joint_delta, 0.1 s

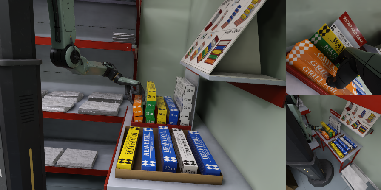R joints -17 -2 84 -61 -77 80, 518 -71 880, 6 -41 -91, 57 -73 37, 28, tips 20 24 148, 20 88 150, 8 54 76, -14 51 67. Torso joints 827. Base. Camera -382 -790 1210, 77 59 -25, 62 -78 7

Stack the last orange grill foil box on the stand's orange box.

R502498517503494486508t500494500i500506500m500500506r500499504 B500500500
